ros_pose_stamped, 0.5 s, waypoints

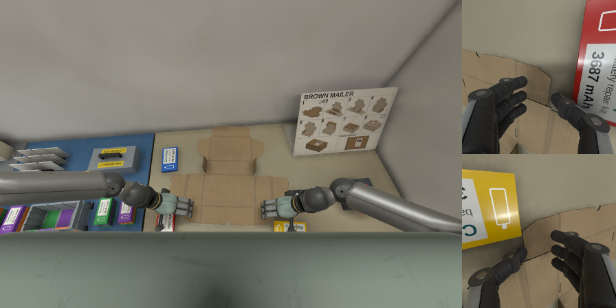R 296 -158 29, 2 47 -88, 2 88 47, 34, tips 0 -26 145, 23 26 147, 0 26 147, -23 26 147. L 302 191 32, -1 -47 -88, 3 88 -47, 34, tips 0 27 145, 23 -25 147, 0 -25 147, -23 -25 147. Base. Head 0 60. Camera 119 1 813, 50 0 -87, 0 -100 0
right_pose: {position: {x: 0.2956, y: -0.1579, z: 0.0292}, orientation: {x: 0.013, y: 0.970, z: 0.244, w: 0.005}}
right_gripper: {position: 0.0342}
right_thumb: {thumb_x: 0.0000, thumb_y: -0.0263, thumb_z: 0.1445}
right_index: {index_x: 0.0230, index_y: 0.0255, index_z: 0.1467}
right_middle: {middle_x: 0.0000, middle_y: 0.0255, middle_z: 0.1467}
right_ring: {ring_x: -0.0230, ring_y: 0.0255, ring_z: 0.1467}
left_pose: {position: {x: 0.3023, y: 0.1913, z: 0.0315}, orientation: {x: -0.014, y: -0.971, z: 0.241, w: 0.001}}
left_gripper: {position: 0.0344}
left_thumb: {thumb_x: 0.0000, thumb_y: 0.0266, thumb_z: 0.1447}
left_index: {index_x: 0.0230, index_y: -0.0255, index_z: 0.1465}
left_middle: {middle_x: 0.0000, middle_y: -0.0255, middle_z: 0.1465}
left_ring: {ring_x: -0.0230, ring_y: -0.0255, ring_z: 0.1465}
base: {forward: 0.0000, left: 0.0000, turn_left: 0.000}
head: {pan: 0.001, tilt: 1.046}

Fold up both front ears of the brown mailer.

right_pose: {position: {x: 0.2956, y: -0.1577, z: 0.0285}, orientation: {x: 0.013, y: 0.970, z: 0.244, w: 0.004}}
right_gripper: {position: 0.0362}
right_thumb: {thumb_x: 0.0000, thumb_y: -0.0281, thumb_z: 0.1455}
right_index: {index_x: 0.0230, index_y: 0.0258, index_z: 0.1468}
right_middle: {middle_x: 0.0000, middle_y: 0.0258, middle_z: 0.1468}
right_ring: {ring_x: -0.0230, ring_y: 0.0258, ring_z: 0.1468}
left_pose: {position: {x: 0.3032, y: 0.1873, z: 0.0268}, orientation: {x: -0.014, y: -0.971, z: 0.240, w: 0.002}}
left_gripper: {position: 0.0364}
left_thumb: {thumb_x: 0.0000, thumb_y: 0.0279, thumb_z: 0.1453}
left_index: {index_x: 0.0230, index_y: -0.0258, index_z: 0.1466}
left_middle: {middle_x: 0.0000, middle_y: -0.0258, middle_z: 0.1466}
left_ring: {ring_x: -0.0230, ring_y: -0.0258, ring_z: 0.1466}
base: {forward: -0.0001, left: -0.0001, turn_left: 0.000}
